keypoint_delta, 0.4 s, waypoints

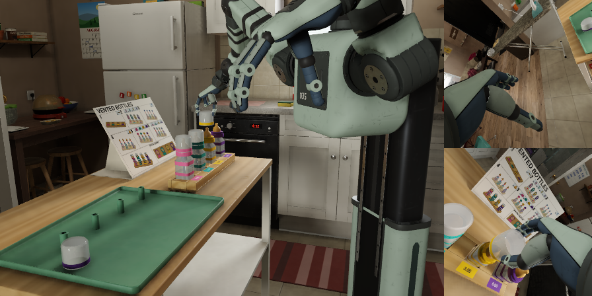R -62 211 1515, 1 100 0, -90 1 43, 49, tips 13 11 105, 20 73 106, 5 72 105, -9 36 48. L 64 47 442, 0 100 0, 96 0 26, 81, tips 13 10 103, 18 -89 104, 3 -90 105, -11 -90 102. Base. Camera 442, 0 23 97, 100 1 0

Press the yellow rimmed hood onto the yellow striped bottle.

R502502507486500507513500495t503537488i498479498m500480496r500500500 L499501499 B500500500
